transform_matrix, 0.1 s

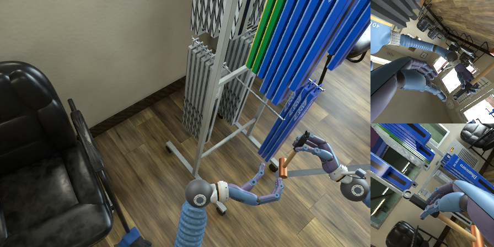R 704 29 891, 6 98 19, 100 -6 -2, 19, tips 15 21 145, 23 56 142, 6 54 142, -10 55 138. L 568 147 907, 73 -67 11, 67 74 0, 52, tips 15 -8 144, 23 -75 142, 6 -75 142, -10 -76 138. Camera 176 417 1754, 54 2 -84, 12 -99 6
right matrix: 0.012 0.998 0.061 0.704 -0.187 -0.058 0.981 0.029 0.982 -0.024 0.186 0.891; gripper: 0.019; thumb: 0.015 0.021 0.145; index: 0.023 0.056 0.142; middle: 0.006 0.054 0.142; ring: -0.010 0.055 0.138
left matrix: 0.087 0.674 0.734 0.568 -0.075 0.739 -0.670 0.147 -0.993 0.003 0.114 0.907; gripper: 0.052; thumb: 0.015 -0.008 0.144; index: 0.023 -0.075 0.142; middle: 0.006 -0.075 0.142; ring: -0.010 -0.076 0.138

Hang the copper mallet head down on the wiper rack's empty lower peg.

right matrix: -0.021 0.975 0.222 0.710 -0.180 -0.222 0.958 0.033 0.984 -0.019 0.180 0.884; gripper: 0.004; thumb: 0.018 0.050 0.143; index: 0.021 0.040 0.135; middle: 0.006 0.046 0.138; ring: -0.010 0.048 0.135
left matrix: 0.131 0.655 0.745 0.560 -0.117 0.756 -0.644 0.161 -0.984 -0.003 0.176 0.929; thumb: 0.015 -0.007 0.144
